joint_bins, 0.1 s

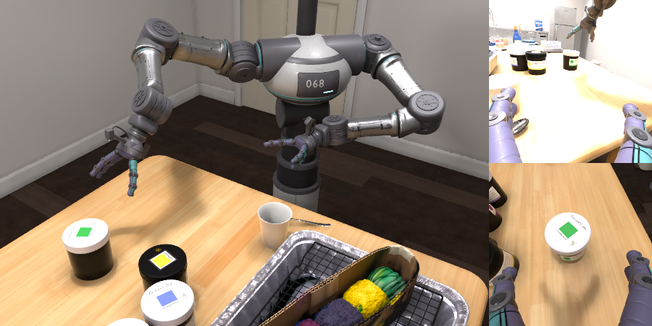R joints 154 64 7 88 70 48 -15, 386 -506 159, 47 -53 -71, -75 -66 -1, 83, tips 0 -54 93, 8 54 94, -8 54 94. L joints 72 18 74 120 -30 38 9, 271 -137 117, 38 -92 -8, -92 -38 0, 83, tips 0 53 94, 8 -53 95, -8 -53 94. Torso joints 225. Camera 1142 -382 660, -83 15 -53, 18 98 0

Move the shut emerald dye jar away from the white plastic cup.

128 128 128 128 128 128 128 254 128 128 128 128 128 128 128 128 128 128 128 128 128 128 128 128 255 128 128 128 128 128 128 128 128 128 128
